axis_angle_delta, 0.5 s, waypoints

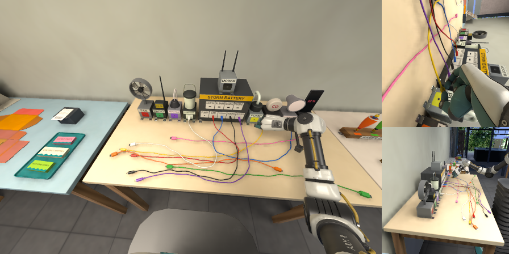R 609 -344 66, 73 0 -68, 0 100 0, 1, tips 17 35 107, 18 57 109, 6 46 62, -11 43 55, -22 42 50. Base. Camera 95 2 582, 67 6 -74, 8 -100 -1

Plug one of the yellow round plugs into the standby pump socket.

position: 4.2 0.6 -3.0; rotation: 0.02 0.98 0.22 5.0; gripper: 0.0; thumb: 0.2 1.3 -0.7; index: 0.3 -1.3 -0.8; middle: 0.0 -0.1 0.1; ring: 0.0 0.0 0.0; little: 0.1 0.0 0.1
base: 0.0 0.0 0.0
